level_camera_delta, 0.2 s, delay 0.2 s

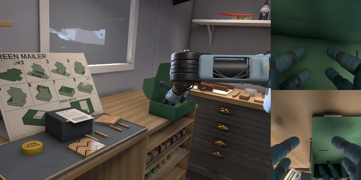R 281 298 1237, -37 77 -52, 82 1 -58, 46, tips 19 -31 131, 19 31 131, -19 50 131, -19 -49 131. L 185 312 1040, -20 79 58, 54 -41 74, 30, tips 18 23 131, 19 -23 131, -19 -16 127, -19 23 131. Base. Camera 1226, 2 22 97, 100 -8 0

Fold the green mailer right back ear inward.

R511508443512501493501t500501500i500499500m500487500r500512500 L500515496499500500499t500499500i500500500m500449500r500500500 B500500500
